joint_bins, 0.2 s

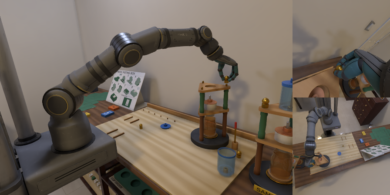R joints 39 52 40 47 -52 54 58, 654 -256 315, 21 13 -97, 55 -84 1, 11, tips 12 26 104, 18 49 105, 3 49 105. Torso joints 568. Base. Camera -94 -618 492, 60 74 -30, 76 -65 -8

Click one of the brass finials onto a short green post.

129 128 127 131 128 125 130 0 128 128 128 128 128 128 128 128 128 128 128 128 128
